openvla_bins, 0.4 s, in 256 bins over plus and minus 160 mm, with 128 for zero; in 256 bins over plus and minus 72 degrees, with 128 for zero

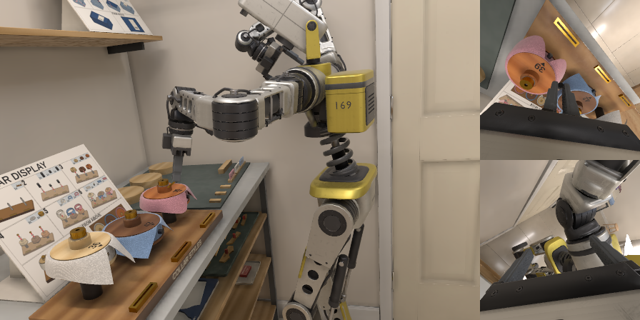R 185 -306 1349, 82 57 2, 43 -60 -67, 110. L -172 43 1017, -14 96 25, 26 28 -93, 10. Base. Camera 467, -11 -96 -26

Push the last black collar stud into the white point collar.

128 128 128 128 128 128 255 116 148 55 129 139 148 0 128 128 128
